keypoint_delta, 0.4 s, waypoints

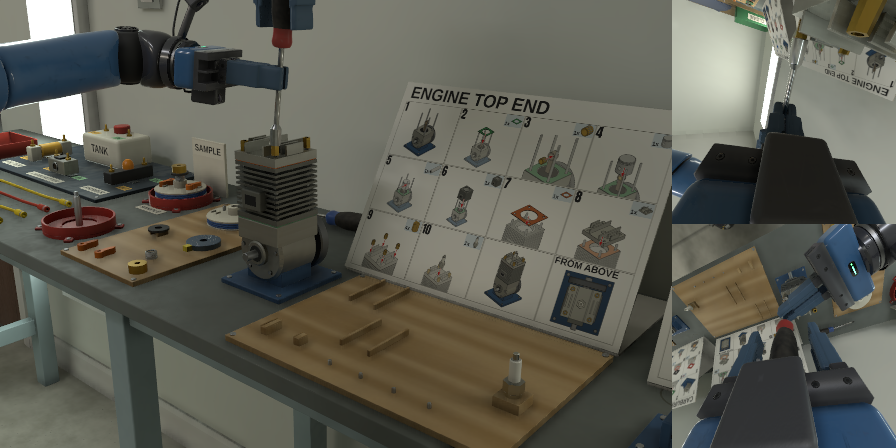R -65 52 973, 0 100 0, -62 0 78, 65. L -77 125 974, 93 9 -35, 35 5 94, 6. Base. Camera 415, 0 31 95, 100 0 0

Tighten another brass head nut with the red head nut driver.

R488500498524500532475500468 L493511499499481495503483506 B500500500
